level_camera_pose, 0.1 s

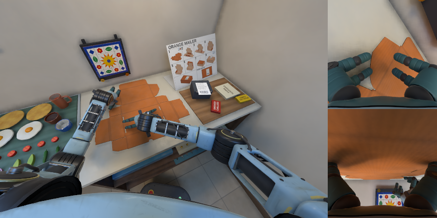R -137 567 374, -29 75 59, -90 0 -44, 112, tips 19 -94 113, 19 94 113, -19 95 113, -19 -94 113. L -338 555 524, -21 72 66, 44 -53 72, 41, tips 19 28 112, 19 -29 113, -19 -29 113, -19 28 113. Base. Head 8 52. Camera 578, 0 79 62, 100 0 0
R466642344471575559410500456112t500500500i500500500m500500500r500500500 L416639381479572566544447572041t500500500i500500500m500500500r500500500 B500500500 E500500

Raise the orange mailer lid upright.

R466645344469574559411500454112t503506504i500498501 L417639380497571571560445558041r500501500 E499500
